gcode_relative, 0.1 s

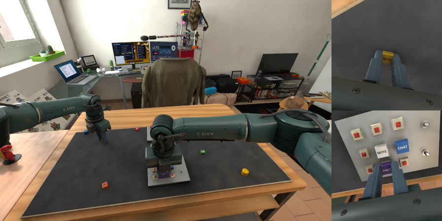R 405 19 50, 0 0 -100, 17 -99 0, 18. L 593 326 24, 0 1 -100, -48 -88 -1, 18. Base. Camera 117 3 498, 85 3 -53, 3 -100 0

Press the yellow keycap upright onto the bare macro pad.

T1 G91 G1 X0.1 Y0.1 Z-2.6 A0.0 B0.0 C0.0 S0.0
T2 G91 G1 X0.2 Y-0.2 Z6.2 A0.0 B0.0 C0.0 S0.0
